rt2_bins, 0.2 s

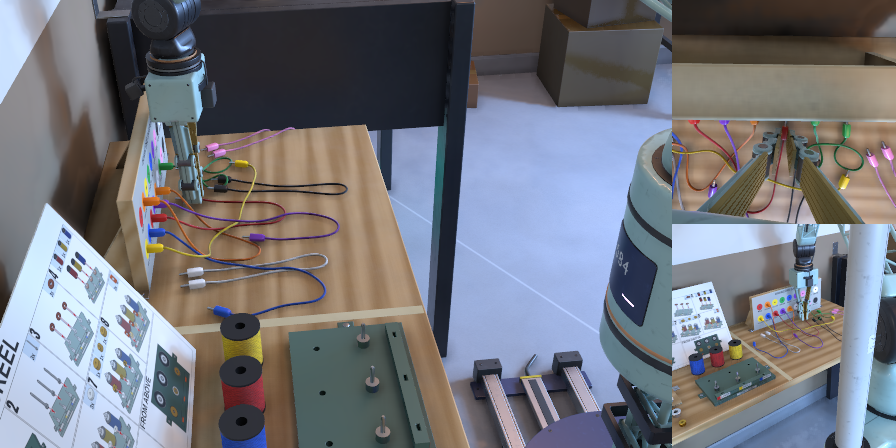R 817 -345 28, 0 0 -100, -10 -99 0, 11. Base. Camera 649 901 766, -6 -83 -56, -100 9 -2

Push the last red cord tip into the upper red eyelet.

0 128 128 146 128 128 128 255 128 128 128
